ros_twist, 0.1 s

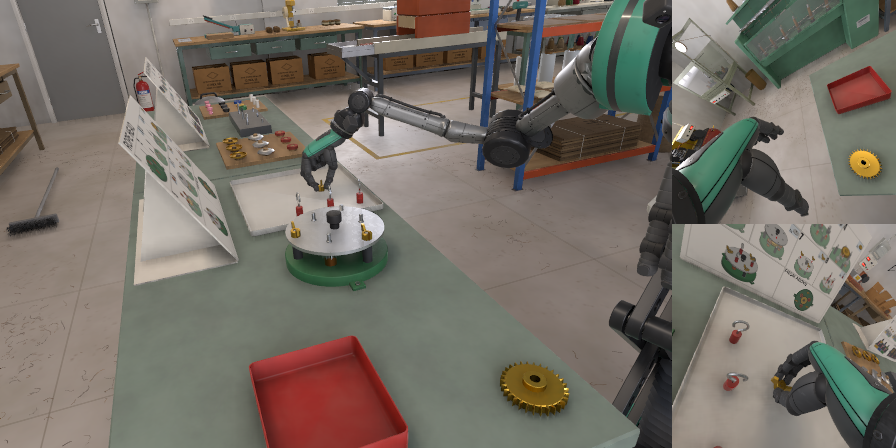R 273 -768 38, 0 1 -100, 71 -71 0, 9, tips 15 34 124, 24 57 125, 6 60 125, -10 43 56, -22 42 51. L 461 0 264, 0 0 -100, -100 0 0, 96, tips 15 12 123, 21 -106 124, 4 -106 125, -13 -107 122, -28 -104 102. Camera 891 87 468, -54 -71 -46, -77 63 -6

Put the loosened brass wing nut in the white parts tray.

right_twist: {linear: {x: -0.007, y: 0.002, z: -0.042}, angular: {x: 0.00, y: 0.00, z: 0.00}}
right_gripper: {position: 0.000}
right_thumb: {thumb_x: 0.000, thumb_y: 0.000, thumb_z: 0.000}
right_index: {index_x: 0.000, index_y: 0.000, index_z: 0.000}
right_middle: {middle_x: 0.000, middle_y: 0.000, middle_z: 0.000}
right_ring: {ring_x: 0.000, ring_y: 0.000, ring_z: 0.000}
right_little: {little_x: 0.000, little_y: 0.000, little_z: 0.000}
left_twist: {linear: {x: 0.000, y: 0.000, z: 0.000}, angular: {x: 0.00, y: 0.00, z: 0.00}}
left_gripper: {position: 0.096}
left_thumb: {thumb_x: 0.000, thumb_y: 0.000, thumb_z: 0.000}
left_index: {index_x: 0.000, index_y: 0.000, index_z: 0.000}
left_middle: {middle_x: 0.000, middle_y: 0.000, middle_z: 0.000}
left_ring: {ring_x: 0.000, ring_y: 0.000, ring_z: 0.000}
left_little: {little_x: 0.000, little_y: 0.000, little_z: 0.000}
